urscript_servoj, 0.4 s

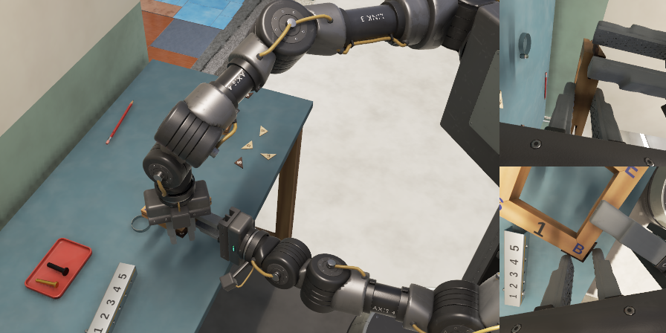R joints 99 6 -125 49 -70 29 54, 672 -194 132, -1 0 -100, -99 16 1, 24. L joints 34 -13 -42 61 -12 -2 -75, 633 -233 125, 58 -81 0, 0 0 100, 19. Torso joints 759. Camera 814 457 1014, -27 -63 -73, -92 39 1
servoj([1.7284, 0.1059, -2.1795, 0.8523, -1.2131, 0.5063, 0.9483]) # right
rq_move(200) # right
servoj([0.5944, -0.2264, -0.7415, 1.0643, -0.2088, -0.0331, -1.3163]) # left
rq_move(211) # left
set_torso([0.759])

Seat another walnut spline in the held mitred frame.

servoj([1.7664, 0.0854, -2.1764, 0.8419, -1.2491, 0.5372, 0.9427]) # right
rq_move(140) # right
servoj([0.5921, -0.2254, -0.7416, 1.0688, -0.2063, -0.0339, -1.3179]) # left
rq_move(255) # left
